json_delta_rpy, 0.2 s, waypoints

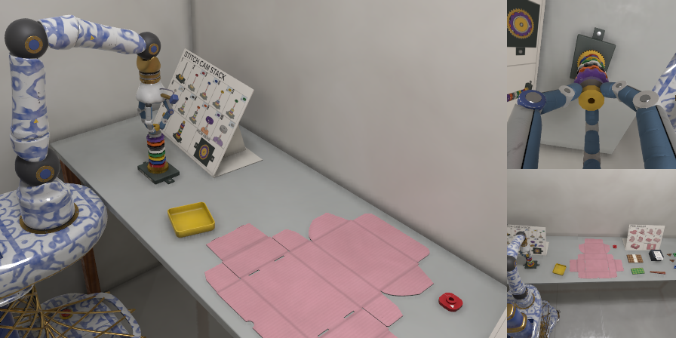R 415 -1 946, -1 0 -100, -97 26 1, 26, tips 0 -21 146, 18 10 147, -18 11 147. Base. Camera -276 -1291 1719, 54 64 -54, 77 -63 2

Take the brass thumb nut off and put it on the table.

{"arm": {"position": {"x": 0.0, "y": 0.1, "z": 3.1}, "rotation": {"roll": 0.0, "pitch": 0.0, "yaw": 2.0}, "grip": 0.08, "thumb": {"thumb_x": 0.0, "thumb_y": 7.3, "thumb_z": -2.7}, "index": {"index_x": -12.2, "index_y": -6.5, "index_z": -5.8}, "middle": {"middle_x": 11.1, "middle_y": -6.3, "middle_z": -5.1}}}
